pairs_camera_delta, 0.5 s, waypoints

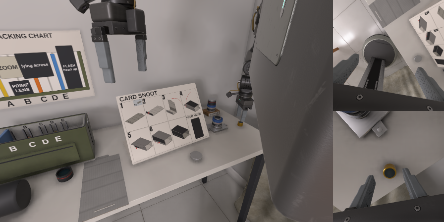R 435 34 905, 2 90 43, 5 -43 90, 54. L -87 -91 350, 3 90 43, 40 -40 82, 110. Base. Camera 492, -3 -90 -43

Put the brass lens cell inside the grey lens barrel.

R: position x=+8 y=+1 z=+2 rotation rx=+0.0 ry=+0.2 rz=-0.2 | L: position x=+0 y=+0 z=+0 rotation rx=+0.0 ry=+0.0 rz=-0.1 | base forward=+0 left=+0 turn_left=+0.0
